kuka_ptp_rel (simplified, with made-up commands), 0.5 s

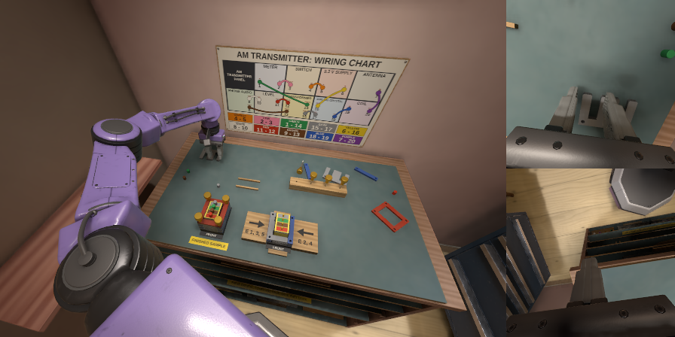R joints 153 90 35 131 -44 -119 57, 370 -340 202, 1 0 -100, -42 91 0, 0. L joints 95 65 64 63 -50 -89 47, 525 543 59, -5 -3 -100, -42 91 0, 38. Torso joints 763. Base. Head 36 48. Camera 114 46 663, 54 39 -74, 58 -81 0

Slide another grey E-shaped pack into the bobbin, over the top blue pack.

R: PTP_REL {A1 0.02, A2 0.05, A3 0.02, A4 0.05, A5 0.03, A6 -0.07, A7 0.06}
R: GRIP(0.3)
L: PTP_REL {A1 -5.98, A2 -7.08, A3 3.65, A4 -17.22, A5 4.29, A6 -2.49, A7 -8.69}
